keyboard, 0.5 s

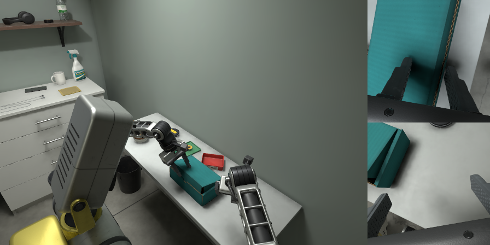R 186 598 522, 13 87 48, 97 0 -26, 110. L 8 649 701, 43 90 -8, -73 30 -61, 46. Base. Camera 749, 1 51 86, 100 -1 0

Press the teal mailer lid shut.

L> a6 f16 s6 k8 j9 z10
